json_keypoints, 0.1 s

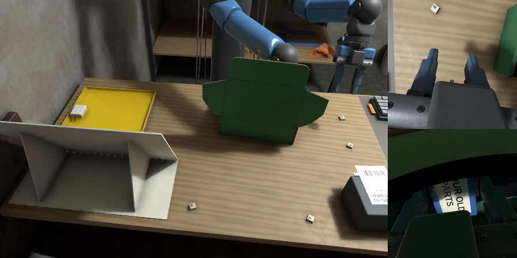R 492 106 28, 0 0 -100, -18 -98 0, 75. L 471 312 141, 41 -7 -91, -17 -99 0, 40. Base. Camera 1215 -101 683, -71 -4 -70, -5 100 0
{"right": {"points": [491.5, 106.6, 148.4, 500.4, 153.0, 28.4, 483.6, 59.8, 28.5]}, "left": {"points": [421.7, 320.8, 249.5, 466.3, 282.8, 140.6, 476.3, 341.9, 140.6]}, "base": [0.0, 0.0, 0.000]}

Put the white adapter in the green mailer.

{"right": {"points": [490.0, 106.6, 168.8, 499.0, 153.1, 48.8, 482.2, 59.8, 48.8]}, "left": {"points": [421.6, 320.6, 249.8, 466.2, 282.6, 140.9, 476.2, 341.8, 140.9]}, "base": [0.0, -0.1, 0.000]}
